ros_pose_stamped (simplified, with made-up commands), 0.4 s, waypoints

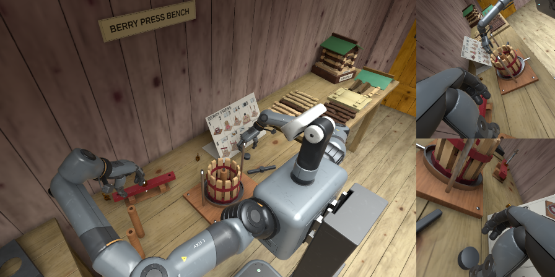R 509 -323 76, 0 0 -100, 37 93 0, 60, tips 17 9 124, 27 85 124, 6 85 124, -13 40 67. L 425 385 403, 0 0 -100, -26 96 0, 44, tips 17 -16 123, 26 -77 125, 6 -77 124, -13 -40 67. Base. Camera -131 520 1057, 58 -49 -66, -66 -76 -1
right_pose: {position: {x: 0.5089, y: -0.3233, z: 0.0759}, orientation: {x: -0.187, y: -0.982, z: 0.000, w: 0.000}}
right_gripper: {position: 0.0596}
right_thumb: {thumb_x: 0.0169, thumb_y: 0.0086, thumb_z: 0.1237}
right_index: {index_x: 0.0270, index_y: 0.0847, index_z: 0.1244}
right_middle: {middle_x: 0.0056, middle_y: 0.0848, middle_z: 0.1242}
right_ring: {ring_x: -0.0131, ring_y: 0.0403, ring_z: 0.0665}
left_pose: {position: {x: 0.4252, y: 0.3852, z: 0.4032}, orientation: {x: 0.133, y: -0.991, z: 0.001, w: 0.002}}
left_gripper: {position: 0.0441}
left_thumb: {thumb_x: 0.0165, thumb_y: -0.0162, thumb_z: 0.1232}
left_index: {index_x: 0.0263, index_y: -0.0770, index_z: 0.1246}
left_middle: {middle_x: 0.0056, middle_y: -0.0766, middle_z: 0.1244}
left_ring: {ring_x: -0.0131, ring_y: -0.0404, ring_z: 0.0666}
base: {forward: 0.0000, left: 0.0000, turn_left: 0.000}

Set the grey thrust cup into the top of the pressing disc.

right_pose: {position: {x: 0.5086, y: -0.3236, z: 0.0202}, orientation: {x: -0.191, y: -0.982, z: 0.001, w: -0.003}}
right_gripper: {position: 0.0600}
right_thumb: {thumb_x: 0.0170, thumb_y: 0.0083, thumb_z: 0.1229}
right_index: {index_x: 0.0268, index_y: 0.0849, index_z: 0.1244}
right_ring: {ring_x: -0.0131, ring_y: 0.0403, ring_z: 0.0666}
left_pose: {position: {x: 0.4257, y: 0.3843, z: 0.4035}, orientation: {x: 0.132, y: -0.991, z: 0.000, w: 0.001}}
left_thumb: {thumb_x: 0.0166, thumb_y: -0.0163, thumb_z: 0.1232}
left_index: {index_x: 0.0265, index_y: -0.0771, index_z: 0.1245}
left_ring: {ring_x: -0.0133, ring_y: -0.0406, ring_z: 0.0661}
base: {forward: -0.0001, left: 0.0000, turn_left: 0.000}
